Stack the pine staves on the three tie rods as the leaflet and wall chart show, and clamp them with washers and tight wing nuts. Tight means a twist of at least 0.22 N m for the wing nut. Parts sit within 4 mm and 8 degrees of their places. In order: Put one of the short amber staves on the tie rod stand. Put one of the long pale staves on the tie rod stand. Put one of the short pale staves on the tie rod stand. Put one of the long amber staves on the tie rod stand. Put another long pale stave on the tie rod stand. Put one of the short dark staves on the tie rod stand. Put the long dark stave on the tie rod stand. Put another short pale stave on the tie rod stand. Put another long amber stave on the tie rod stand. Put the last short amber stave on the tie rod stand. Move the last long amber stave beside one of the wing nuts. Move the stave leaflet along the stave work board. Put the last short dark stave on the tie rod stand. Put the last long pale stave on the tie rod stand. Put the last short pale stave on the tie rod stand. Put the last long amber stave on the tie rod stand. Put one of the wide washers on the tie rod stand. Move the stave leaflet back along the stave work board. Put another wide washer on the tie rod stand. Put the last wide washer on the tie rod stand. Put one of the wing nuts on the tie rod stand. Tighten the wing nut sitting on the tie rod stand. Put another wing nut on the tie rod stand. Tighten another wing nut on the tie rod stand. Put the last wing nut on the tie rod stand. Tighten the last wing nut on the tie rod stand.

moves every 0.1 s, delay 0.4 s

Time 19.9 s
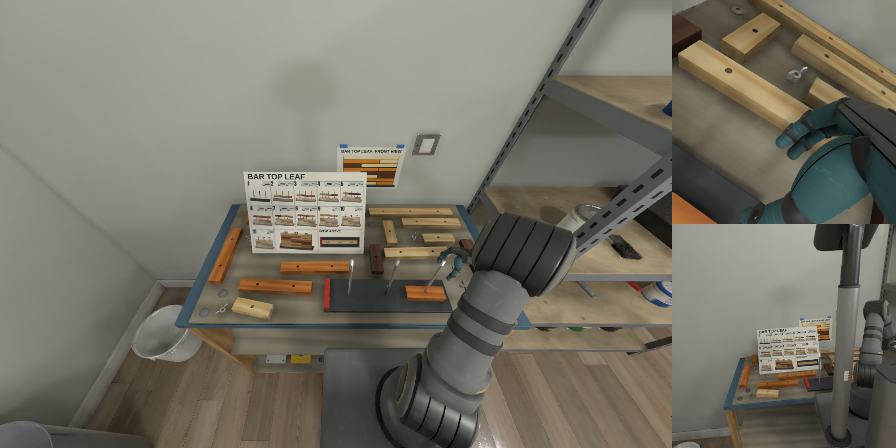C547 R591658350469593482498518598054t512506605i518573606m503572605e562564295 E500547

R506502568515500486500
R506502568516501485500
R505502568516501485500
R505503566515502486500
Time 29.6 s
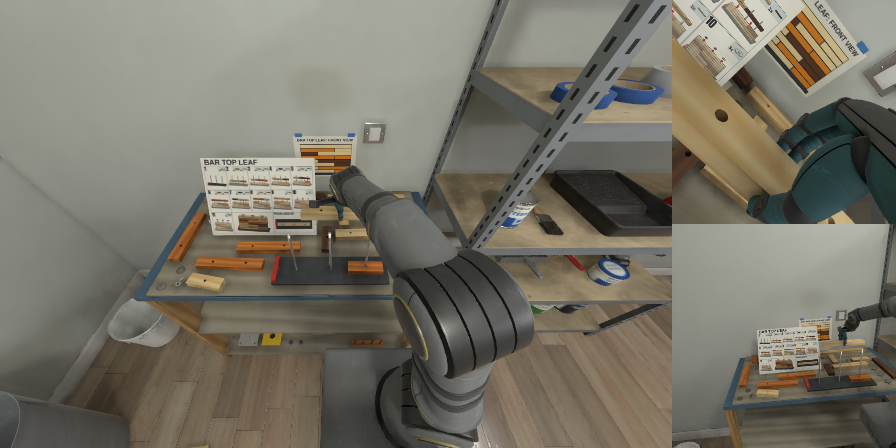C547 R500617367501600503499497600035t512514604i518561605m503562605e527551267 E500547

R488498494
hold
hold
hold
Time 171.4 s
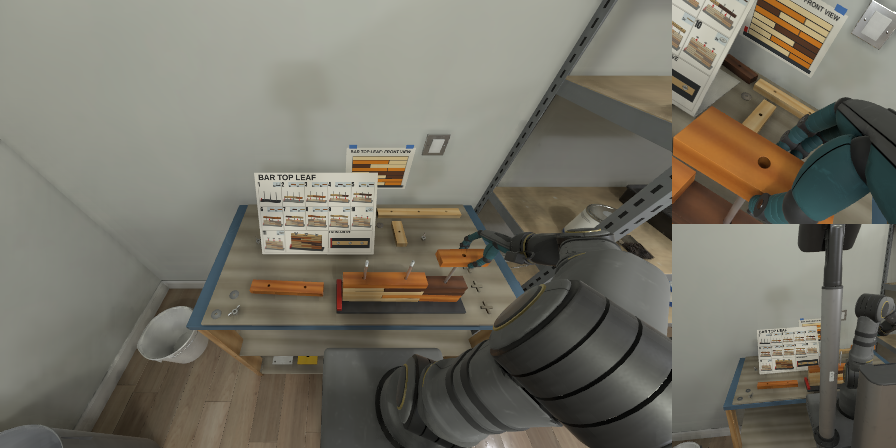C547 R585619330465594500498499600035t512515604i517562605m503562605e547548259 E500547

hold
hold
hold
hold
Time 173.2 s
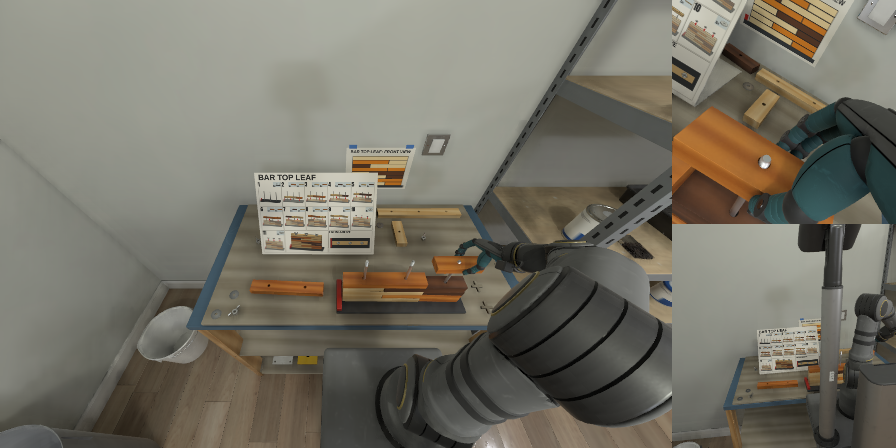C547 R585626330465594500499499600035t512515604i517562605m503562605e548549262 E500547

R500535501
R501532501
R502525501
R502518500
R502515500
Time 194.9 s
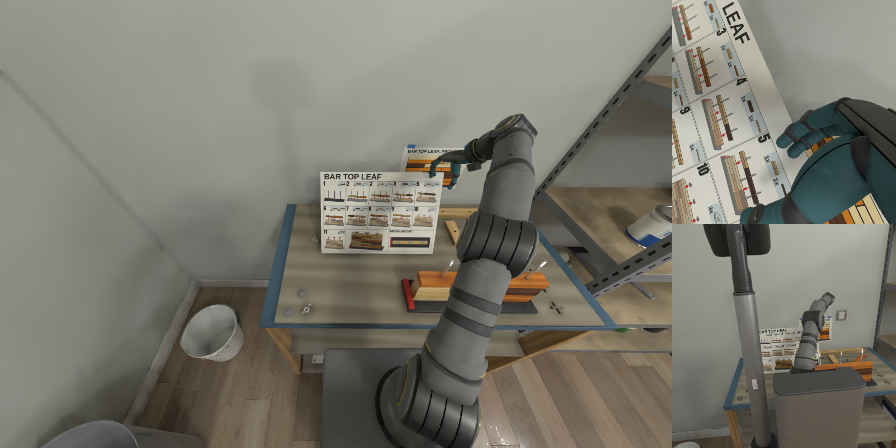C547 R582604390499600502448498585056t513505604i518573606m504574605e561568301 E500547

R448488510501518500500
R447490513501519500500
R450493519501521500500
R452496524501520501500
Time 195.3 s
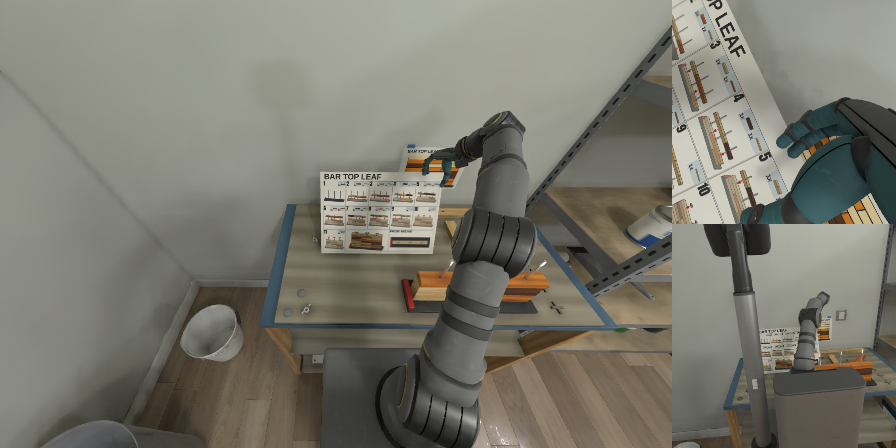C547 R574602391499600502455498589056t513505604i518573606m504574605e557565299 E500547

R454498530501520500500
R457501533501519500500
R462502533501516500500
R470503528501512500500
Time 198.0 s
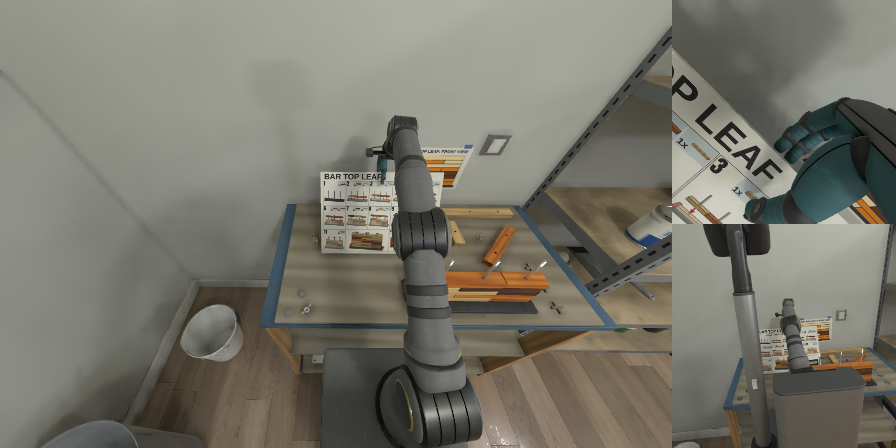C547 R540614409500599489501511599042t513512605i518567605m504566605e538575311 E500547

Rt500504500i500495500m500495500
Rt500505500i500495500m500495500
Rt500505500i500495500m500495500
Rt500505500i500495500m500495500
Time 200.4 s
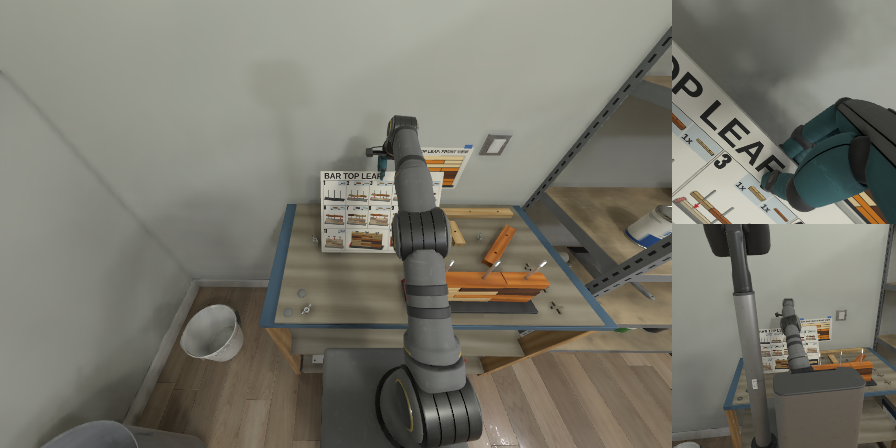C547 R540613408500599488501512599000t513534603i517543604m506544604e538575310 E500547

R500485472491500501500
R501484476493500501500
R501480485495500500500t504525487i499483491m499491495
R501477492
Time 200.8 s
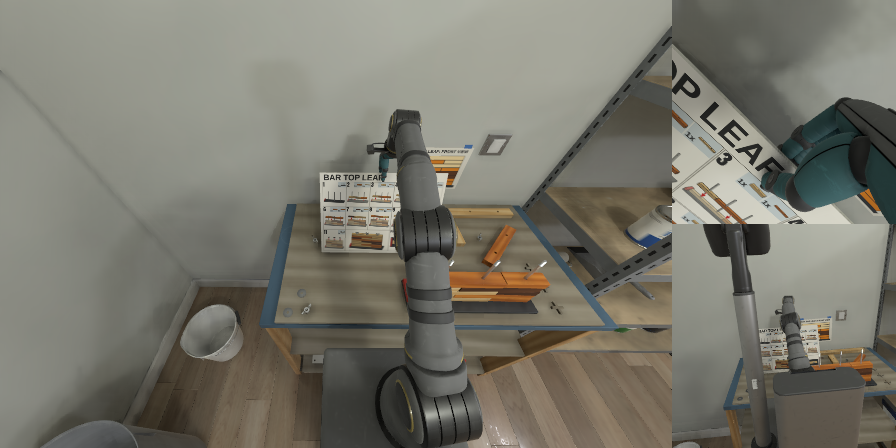C547 R540609399500598479501521598000t513533603i517543604m506544604e537570306 E500547

R501473498
R501473500i499485492
R501480500
hold
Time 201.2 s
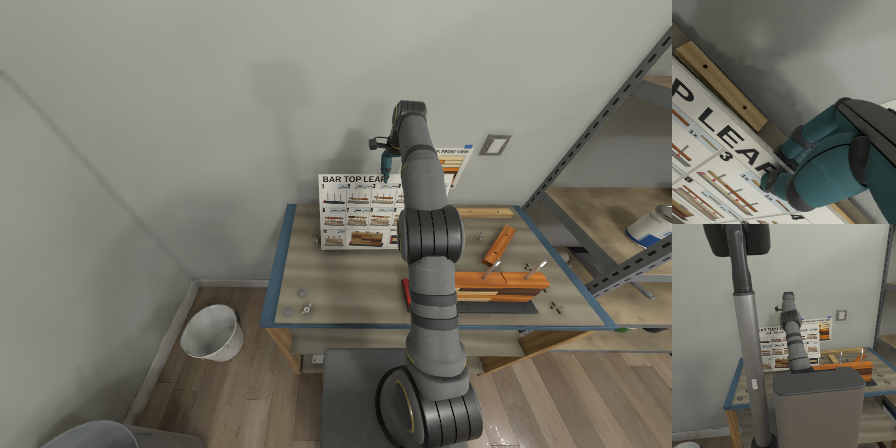C547 R540603393500596473501527596000t513533604i518542604m507543604e537568304 E500547

hold
R500498499
Rt504526486m497491494
hold
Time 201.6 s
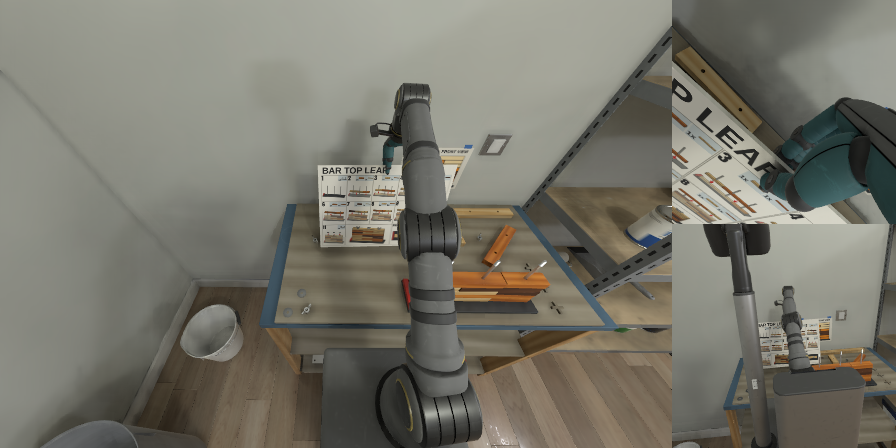C547 R540597393500596472501528596000t513533604i517542604m507543603e539570307 E500547

hold
hold
R501499499
hold
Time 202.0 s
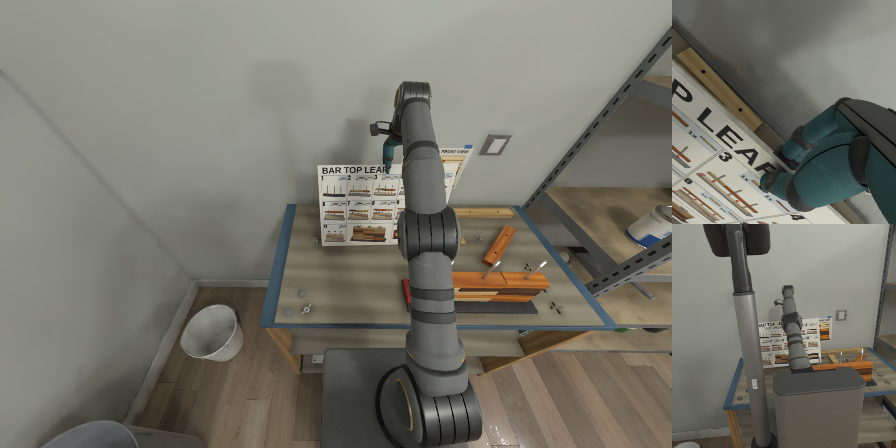C547 R540596393500596472501528596000t513533604i517542604m507543603e539571307 E500547

hold
hold
R495498491500490500500
R489497483500480500500
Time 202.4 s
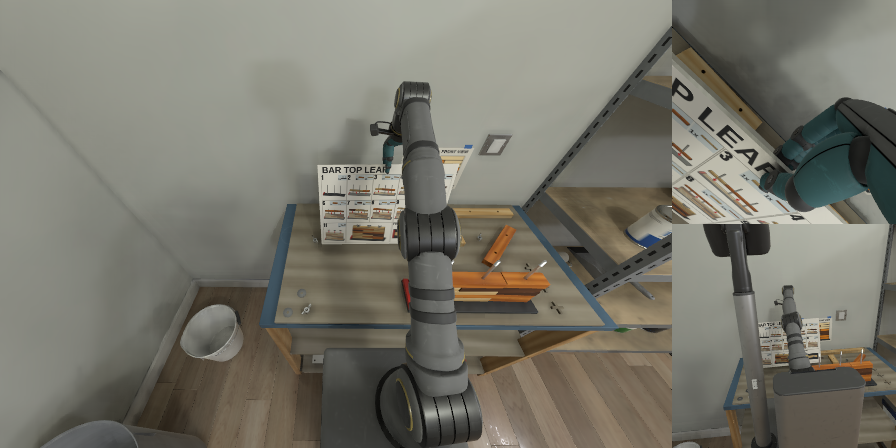C547 R540596393500596472501528596000t513533604i517542604m507543603e539570307 E500547

R483497476500470500500
R482498474500467500500
R483499476500465501500
R484500477499465501500t505527486m498490494
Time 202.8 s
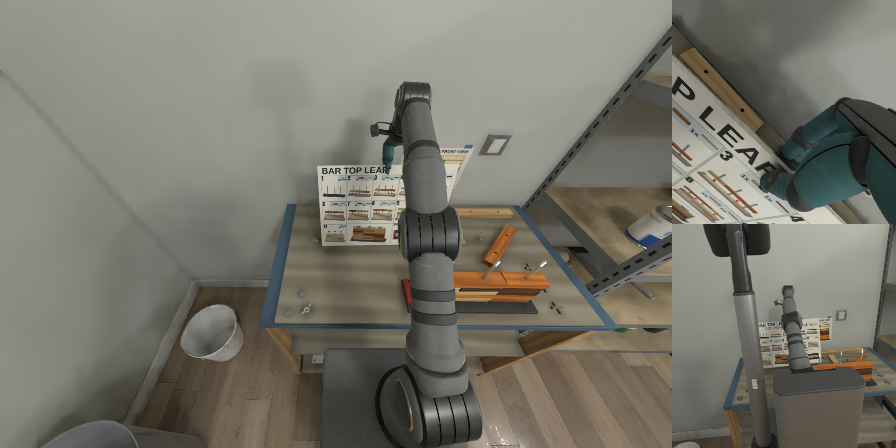C547 R539596392501596472496528596000t513533604i517542604m507543603e539570306 E500547

R485500478500465500500
R485500478500465500500m499491495
R486499478500465500500m501496498
R487499478499465500500m502498500
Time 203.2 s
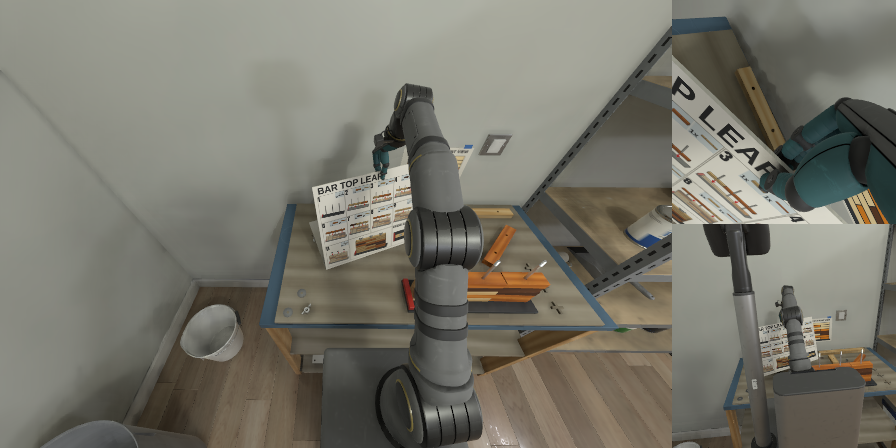C547 R534596384511596475461527588000t513533604i517542604m507543603e538562298 E500547

R487499478499465500500
R487499477499465500500t502526486m501496498
R487498475500465500500
R486498474500465500500m500494496
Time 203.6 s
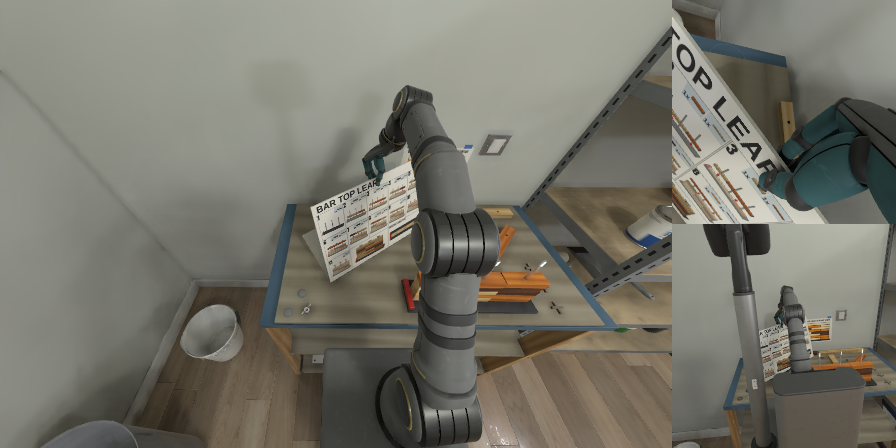C547 R528596376521596483426528562000t515533604i516543604m503541603e540559293 E500547

R486498472500467500500
R486499473499470500500
R490499480499479500500m501496497
hold
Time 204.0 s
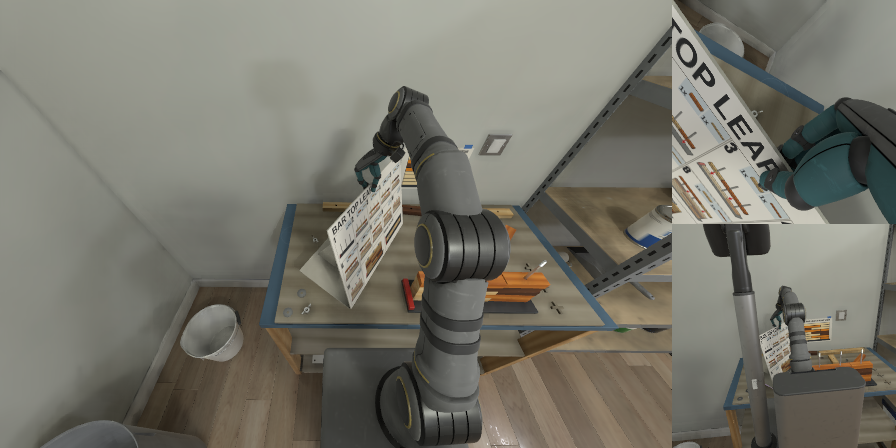C547 R524596369526596491409528532000t514533604i517543604m503542604e540557291 E500547

hold
hold
Rt502525486
hold
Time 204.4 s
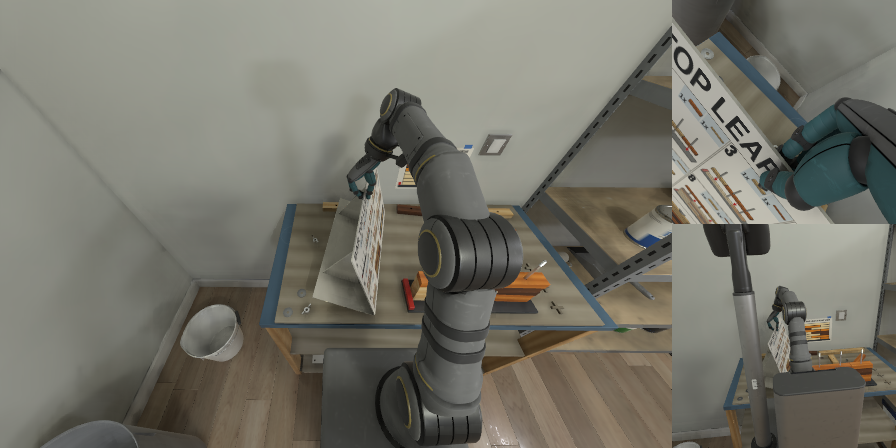C547 R520596361528596500404528501000t514533604i517543604m502542603e540555287 E500547

R501500500500499500500
R501502500500496501500
R501504500500492501500
R501506500500489500500
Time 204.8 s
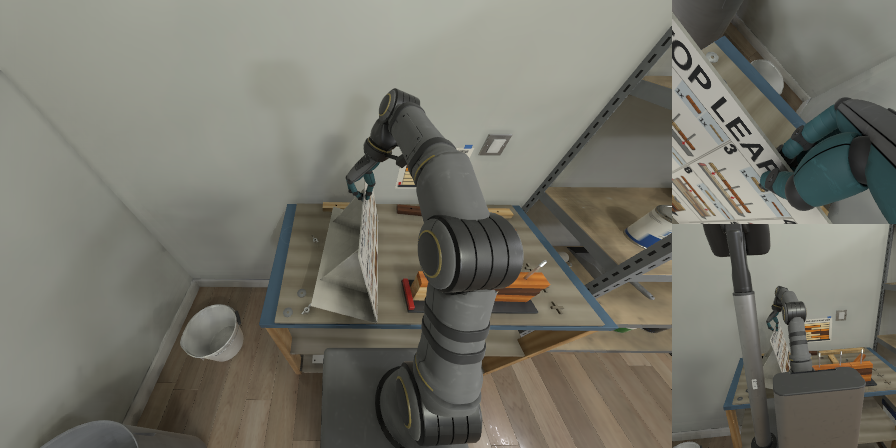C547 R520596361528596500404528500000t514534603i517543604m503543603e540555287 E500547

R501508500500490500500
R501511500t501525487m501494498
R501514500
R501518500
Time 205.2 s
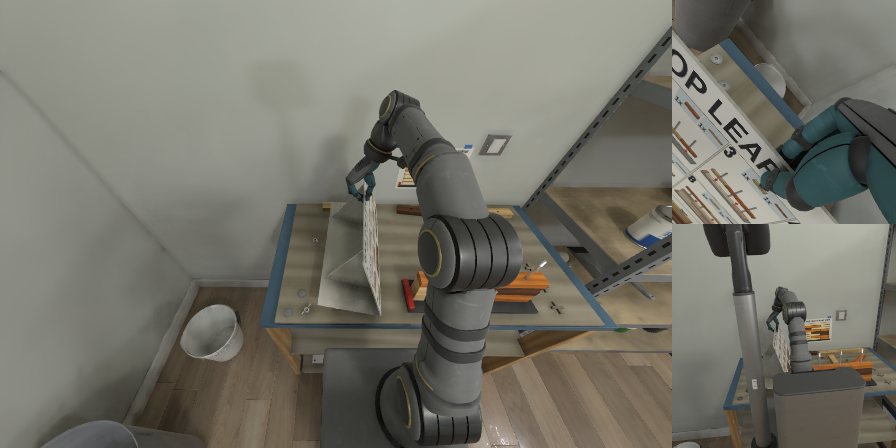C547 R520597361527596501404527495000t514534603i517544605m503543603e540555288 E500547

R499518500500500499500
R495516500501500498500
R488513500501500495500
R480511500501500492500
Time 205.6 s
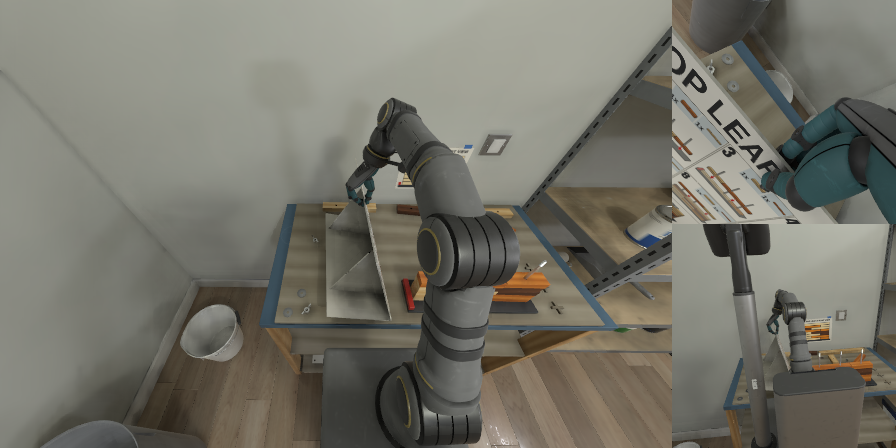C547 R520602361527596503404527488000t513534603i517543604m502543604e540556288 E500547

R474510500501500489500
R471512500502500488500e482504503
R472512501502500488500e481504504
R476512501502500489500
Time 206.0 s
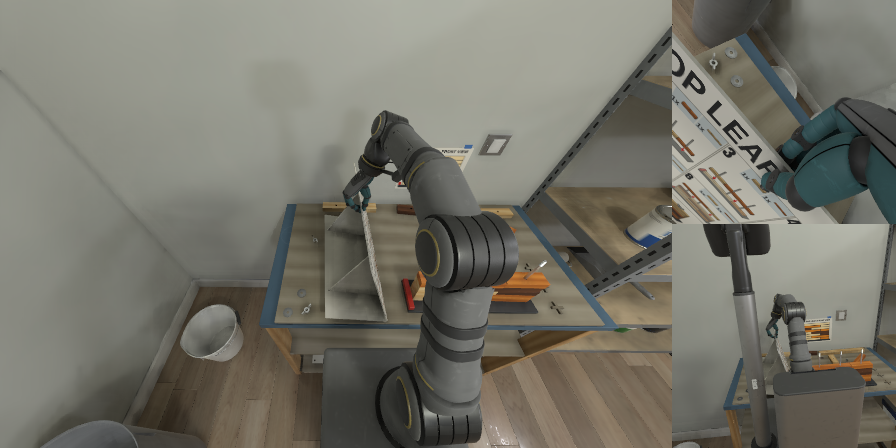C547 R517608361531595504406532489000t513533603i517543604m502543604e538556288 E500547

R481510501501500491500t501525487m502493496
R486508500501500494500
R491504500500500496500
R495502500m500491495
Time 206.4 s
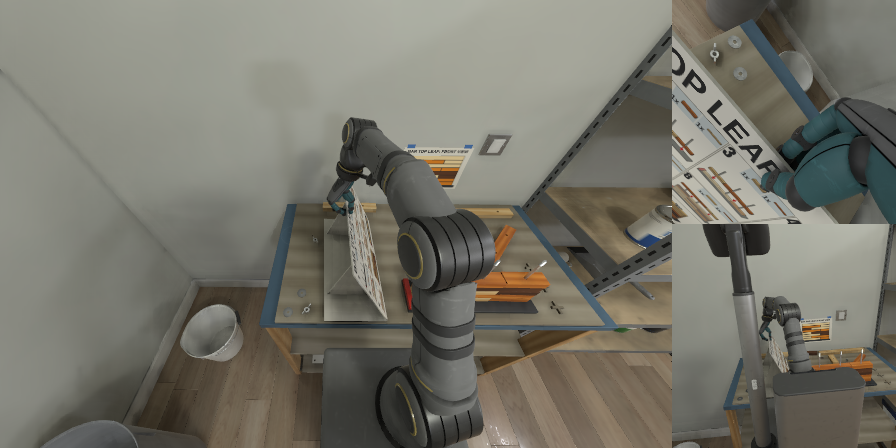C547 R508611361544590505411544489000t513534603i517543604m502543604e533557290 E500547

hold
hold
hold
hold
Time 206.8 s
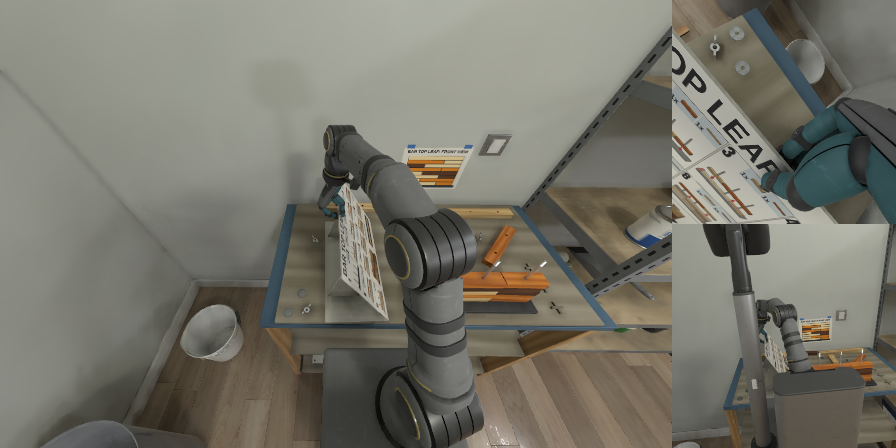C547 R504614361549587506414550490000t513533603i517543604m505543604e530558291 E500547

hold
R502499500
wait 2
Rt500513494i500492496m500495497
R501500501t501500500i500499500m500499500
Rt500499500i500501500m500501500
Rt500499500i500502500m500502500
Rt499499500i500502500m500503500
Rt499498500i500503500m500503500
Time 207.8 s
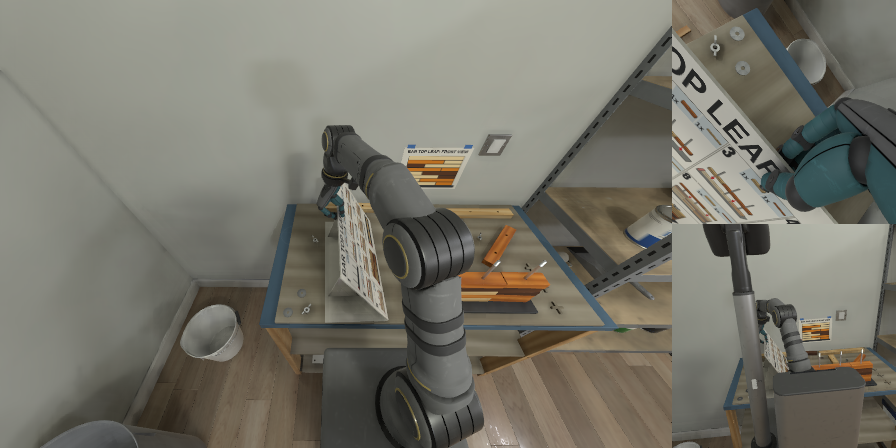C547 R504614361550587506414550490000t513532604i517544604m505543604e530558291 E500547

Rt499492500i500510500m500510501
Rt500486501i500517500m500514501
Rt500482501i501520500m499518501
Ri501513500m499514500
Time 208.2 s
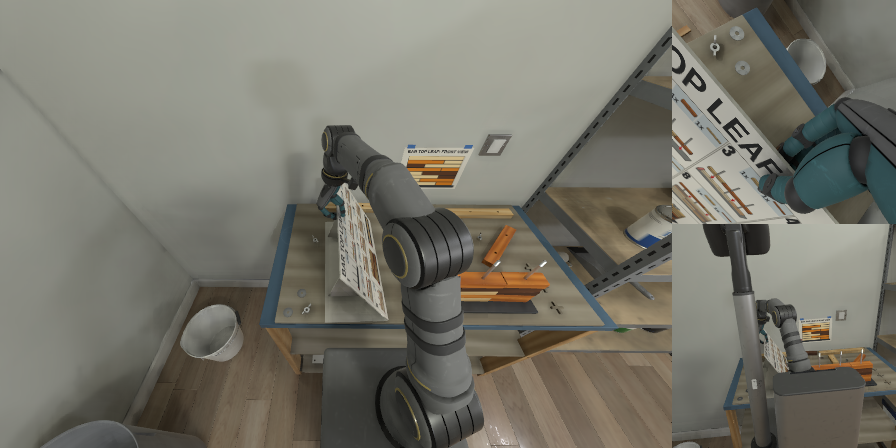C547 R504614361550587506414550489003t513531604i517546605m505546604e530559291 E500547

Rt500492500i501506500
hold
Rm500501500
hold
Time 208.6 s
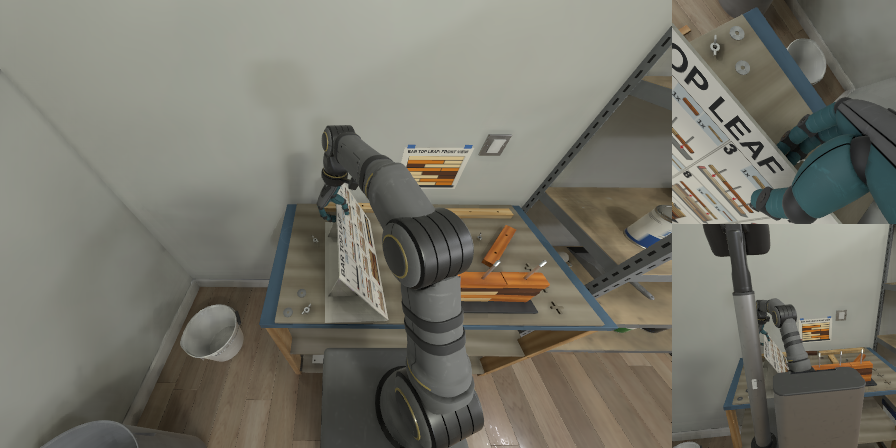C547 R504614361550587505414550490035t513516605i517564605m504562605e530559291 E500547

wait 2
R499496500
R497492500
R493486500
R490481500
R487475500
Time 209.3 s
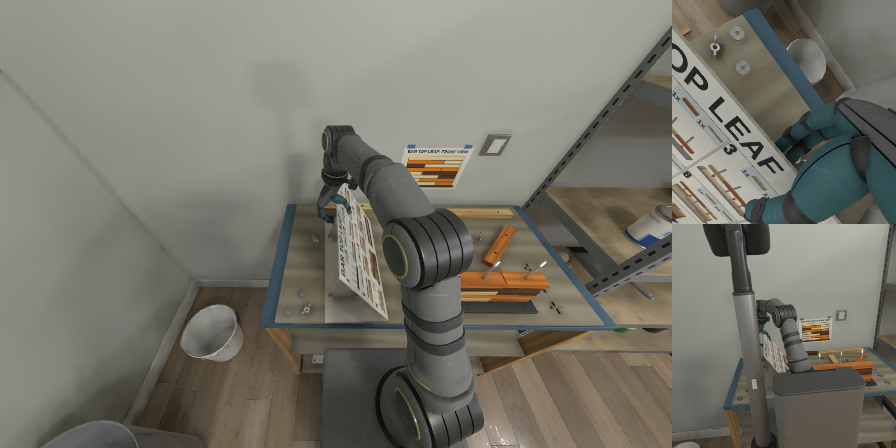C547 R504614361550587505414550490044t512511605i518567605m504567605e530559291 E500547

R486473500
R489480500
R495489500
hold
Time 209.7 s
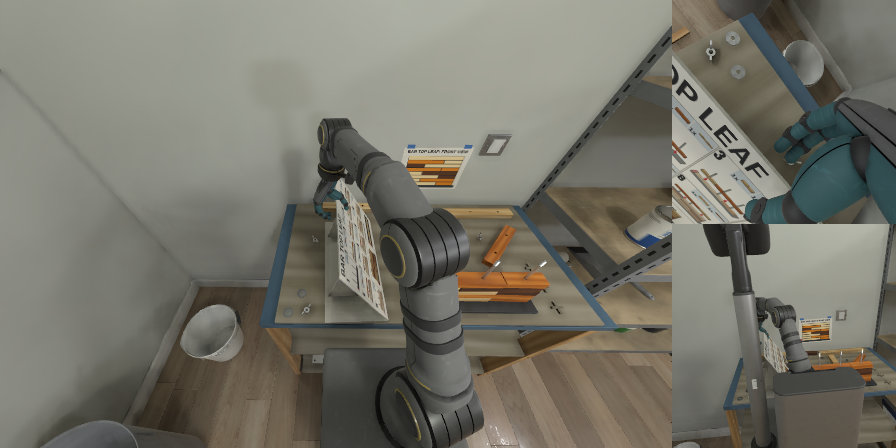C547 R501608361550587506414550490044t512511605i518567605m504567605e529559292 E500547

hold
hold
R501492500t500495500i500505501m500505501
R501485500
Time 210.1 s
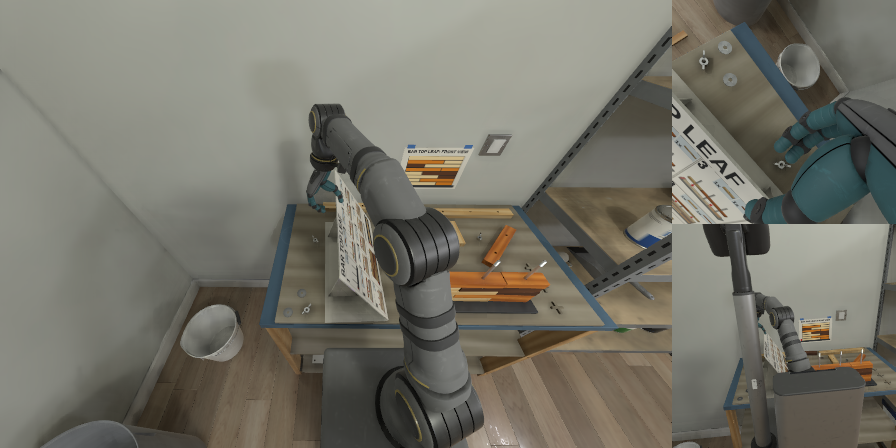C547 R498603361550587506414550490044t512511605i518567605m504567605e527560294 E500547

R501478500i500504500
R501478500m500502500
R501484500
hold
hold
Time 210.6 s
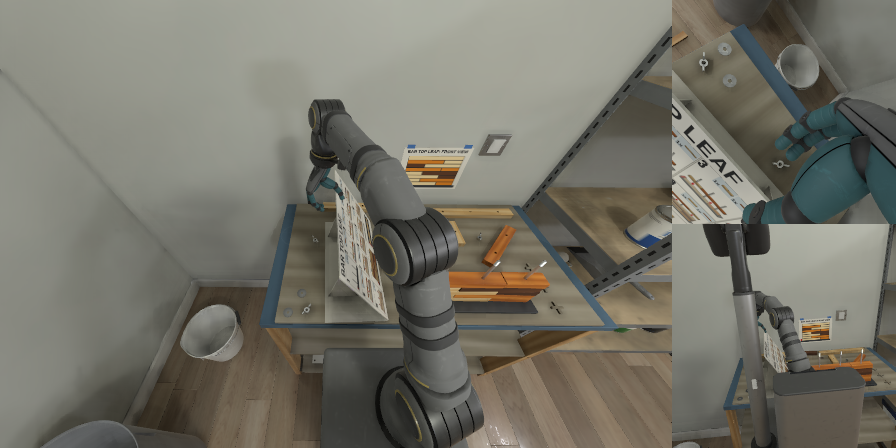C547 R498600361550587506414550490052t512507605i518572606m504571606e527561294 E500547

hold
hold
B500497500
B501486500
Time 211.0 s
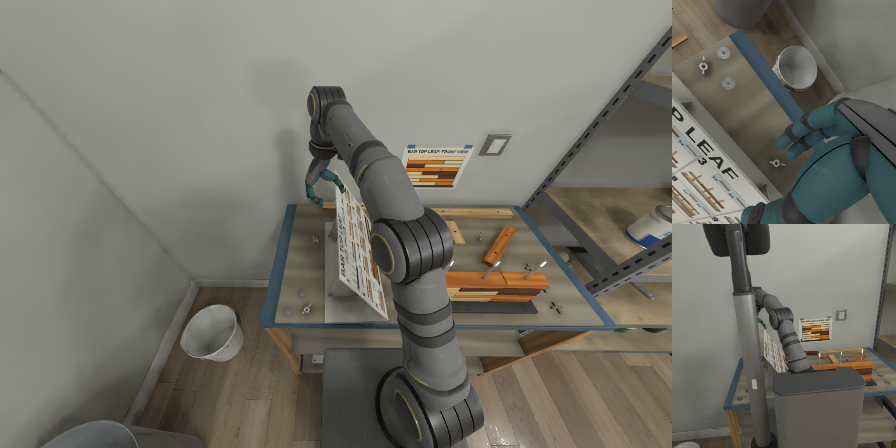C547 R498595361550587506414550490054t512506605i518572605m504573606e527562295 E500547

B501470499
R505499501 B502455498
B502445498
B503440498
B503439499
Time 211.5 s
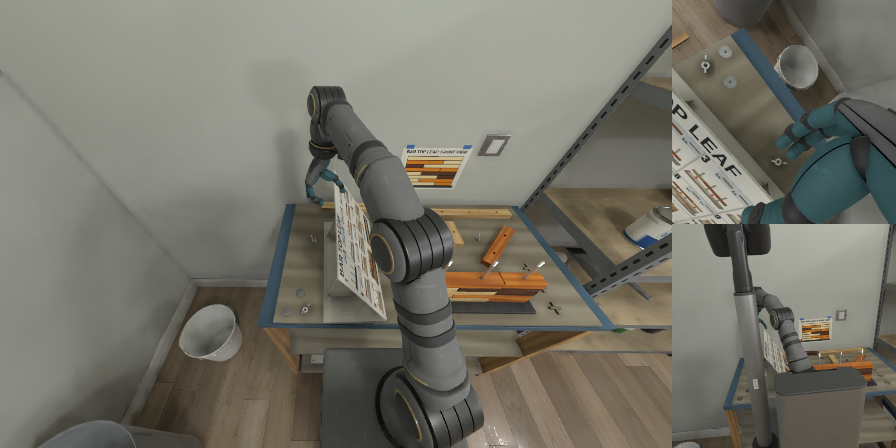C547 R499595361550586506414550489054t512506605i518572605m504573606e529562295 E500547

B503443499
B502452499
B501465498
B500480499
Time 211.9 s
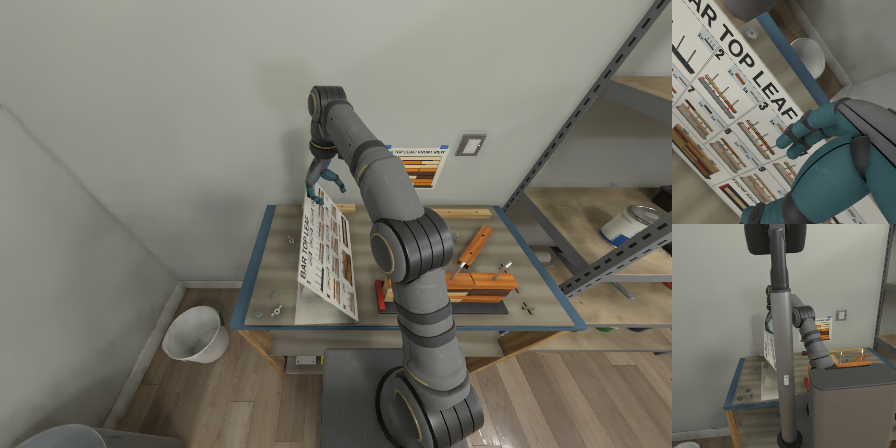C547 R498595361550587505414550490054t512506605i518572605m504573606e524562295 E500547

hold
hold
hold
hold
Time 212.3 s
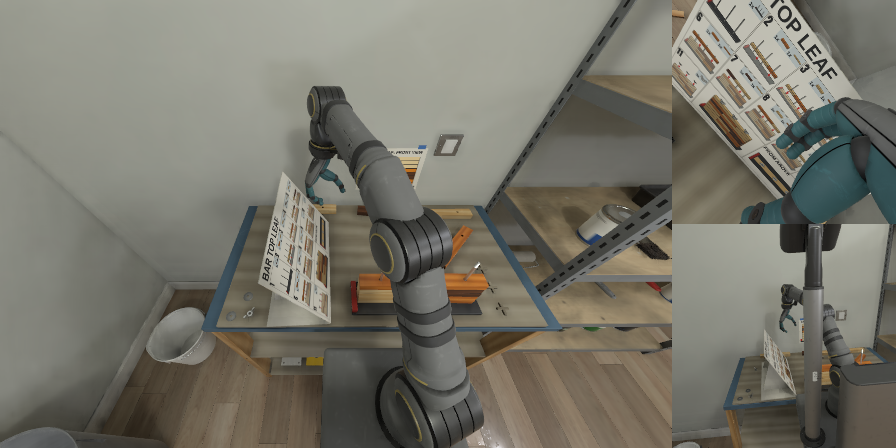C547 R497595361549587505414550489054t512506605i518572605m504573606e525562295 E500547

hold
hold
R502501502500501500500
R507507509499504502500
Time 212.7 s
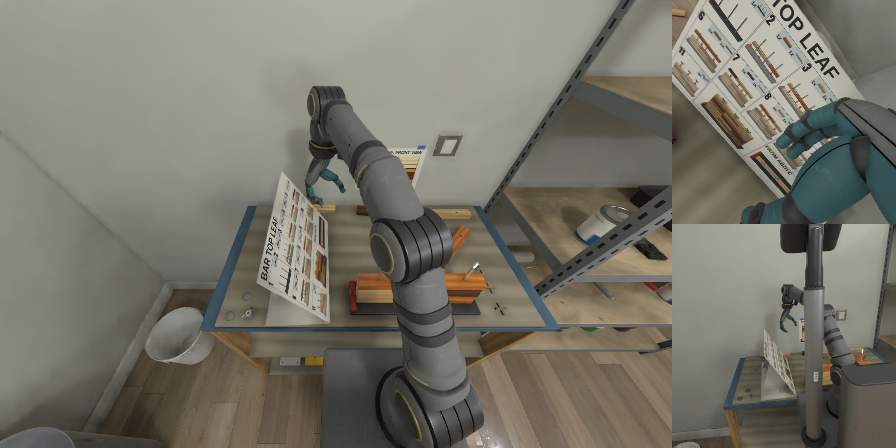C547 R498595361550587506414550490054t512506605i518572605m504573606e527562295 E500547

R513514519499509504500
R521523531498516507500
R526530540498522509500
R530535545498527511500
R531537547499530512500
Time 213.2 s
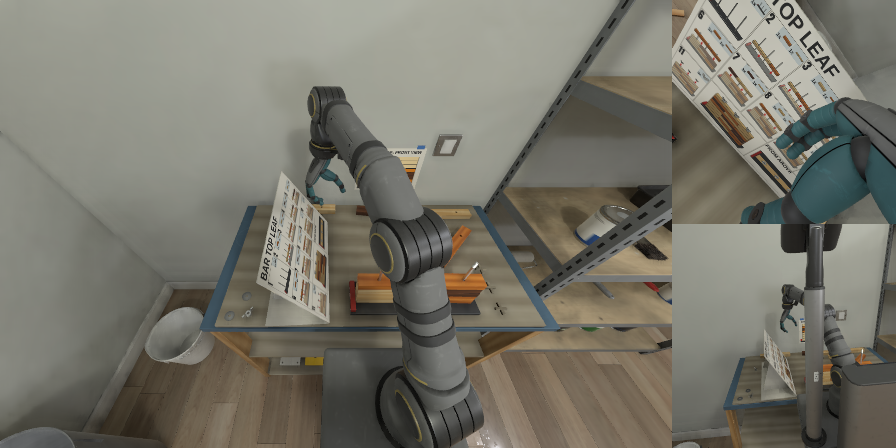C547 R499596363549587504413549491054t512506605i518572605m504573606e527563297 E500547

R531536546500532513500
R530536544501533514500
R530534541502533514500
R530534539504533514500
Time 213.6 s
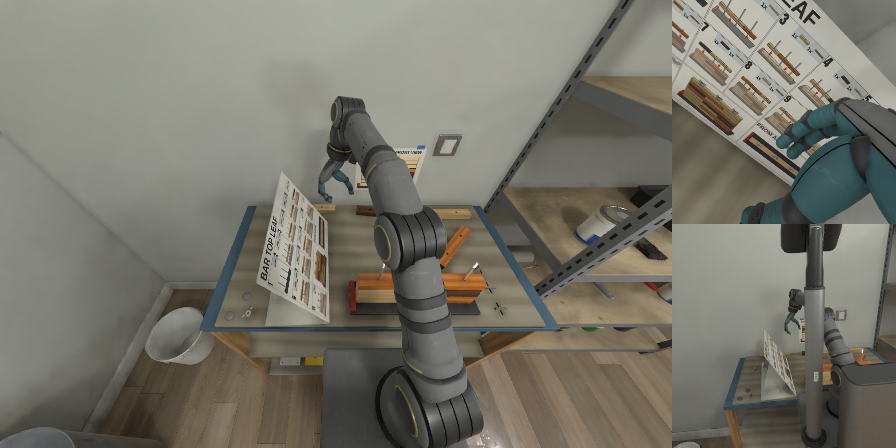C547 R506607375539591490409540513054t512506605i518572605m504573606e531571306 E500547

R530533538505532514500
R530533537506532514500
R530534536507532513500
R530535535509532512500
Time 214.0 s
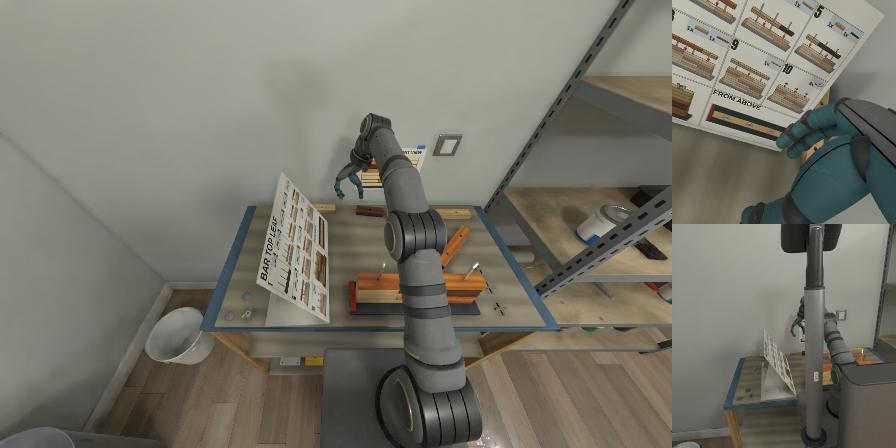C547 R515619389519596480415526546054t512506605i518572605m504573606e538577312 E500547

R530536535510532511500
R530536535511532510500
R532538535511532509500
R532540536511531508500
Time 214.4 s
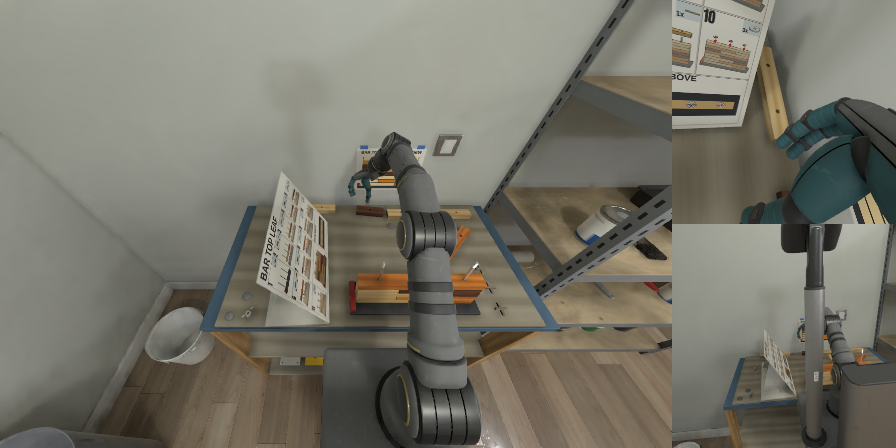C547 R523629400499598481432513572054t512506605i518572605m504573606e542579313 E500547

R532542536512529507500
R530543534511526505500
R525540528509520503500
R517535520507514502500
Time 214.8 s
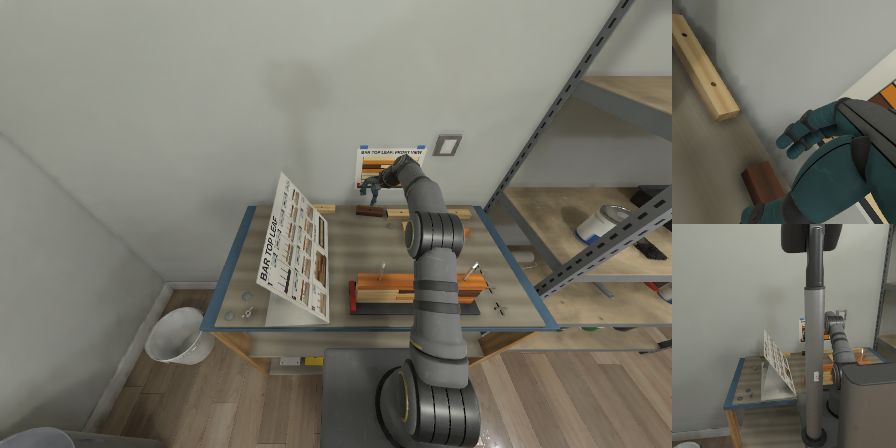C547 R532641412482598496462497592054t512506605i518572605m504573606e547581315 E500547

R509524511
hold
R501503501501501500500
hold
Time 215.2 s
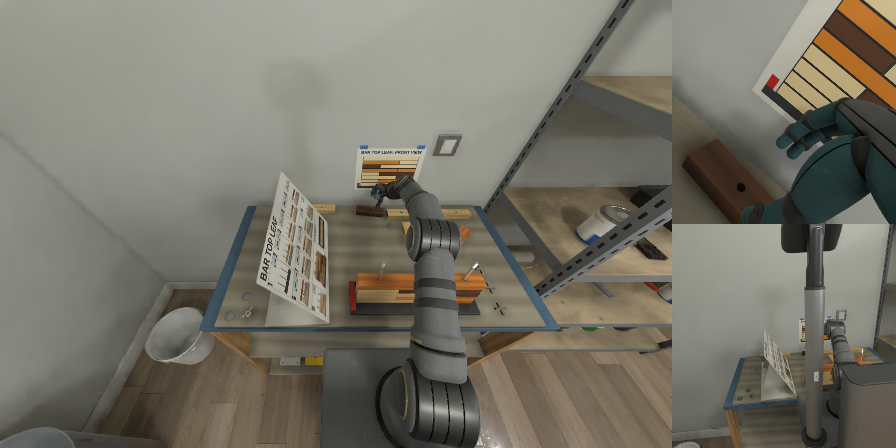C547 R543656425477596514494484598054t512506605i518572605m504573606e550592319 E500547

hold
R500499500
R498503501500504500500
R494511502500510500500
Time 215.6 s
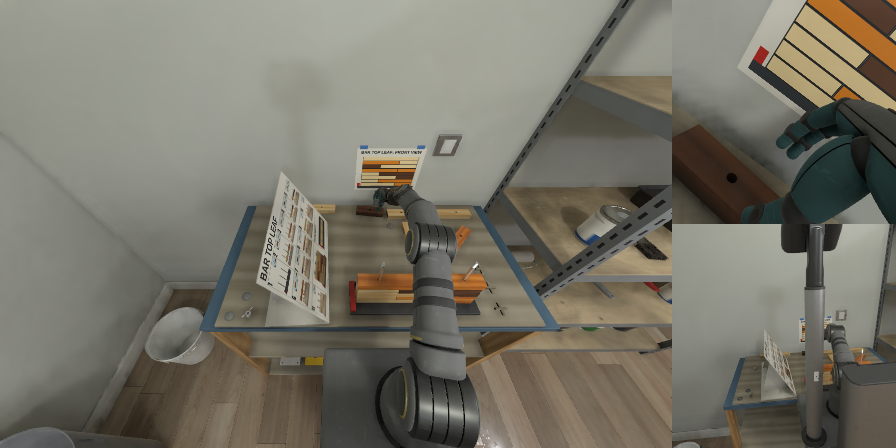C547 R544661427477596518499481598054t512506605i518572605m504573606e551594320 E500547

R492518502500514500500
R493523501500512499500
R496522501
R499521500
R500515500500501500500
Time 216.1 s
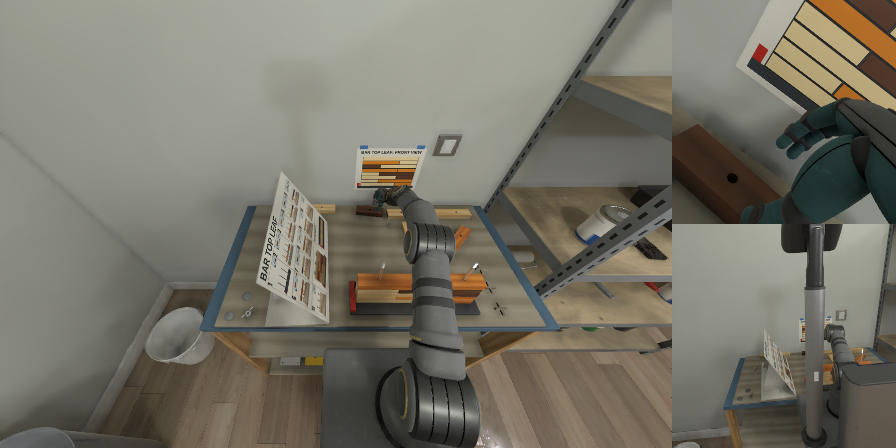C547 R544662427478596519502481598054t512506605i518572605m504573606e549594320 E500547

hold
hold
hold
hold
